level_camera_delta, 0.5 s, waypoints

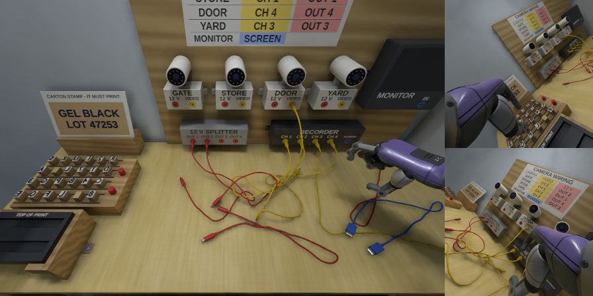R 314 332 279, -21 90 39, -42 -44 79, 38, tips 15 11 114, 15 83 115, 6 44 74, -10 40 66. L -460 292 203, 14 93 35, -35 38 -86, 17, tips 15 -24 124, 16 -69 125, 6 -43 74, -10 -40 66. Base. Head 0 43. Camera 514, 0 68 74, 100 0 0

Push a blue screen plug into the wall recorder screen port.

R500500500500500500499t500500500i500499500m500500500r500500499 L499501500500500500499t500500500i500500500m499500500r500500500 B503432502
